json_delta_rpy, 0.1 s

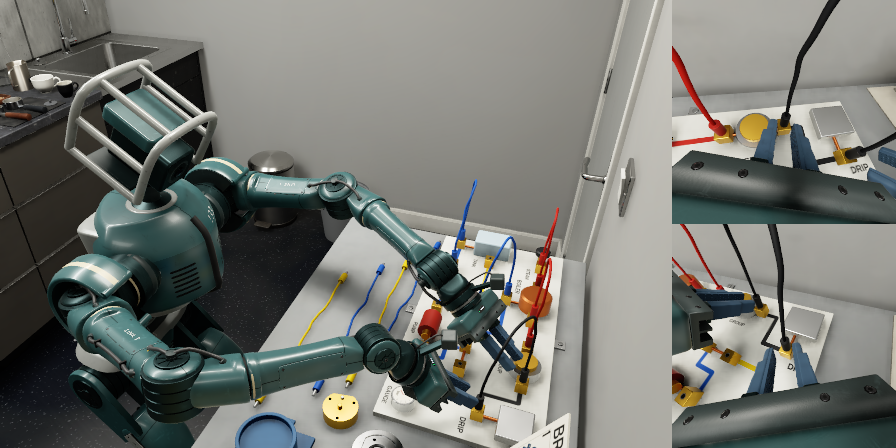R 704 -96 74, 66 38 -65, 54 -84 5, 24. L 766 14 72, 76 -22 -61, -33 -94 -6, 20. Base. Camera 749 -781 844, -32 78 -54, 93 37 -2

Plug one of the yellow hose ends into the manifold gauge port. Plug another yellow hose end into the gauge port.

{"right": {"position": {"x": -5.8, "y": -0.6, "z": 7.8}, "rotation": {"roll": -2.7, "pitch": 1.6, "yaw": 1.4}}, "left": {"position": {"x": -7.0, "y": 4.3, "z": 8.1}, "rotation": {"roll": 2.8, "pitch": 2.2, "yaw": -2.1}}}
